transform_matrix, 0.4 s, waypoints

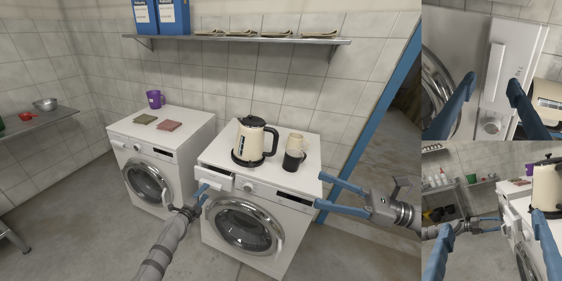R 483 -364 1022, 57 82 -7, 82 -57 -4, 124. L 719 -6 762, 87 -47 -17, 15 -8 99, 50. Camera 109 -4 1448, 84 -4 -54, -5 -100 0
right matrix: 0.074 0.819 0.569 0.483 0.034 -0.572 0.819 -0.364 0.997 -0.041 -0.070 1.022; gripper: 0.124
left matrix: 0.478 0.151 0.865 0.719 0.878 -0.081 -0.471 -0.006 -0.001 0.985 -0.172 0.762; gripper: 0.050

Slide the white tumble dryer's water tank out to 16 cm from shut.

right matrix: 0.073 0.819 0.569 0.483 0.034 -0.572 0.820 -0.364 0.997 -0.041 -0.070 1.022
left matrix: 0.478 0.152 0.865 0.760 0.879 -0.081 -0.471 -0.029 -0.002 0.985 -0.172 0.758
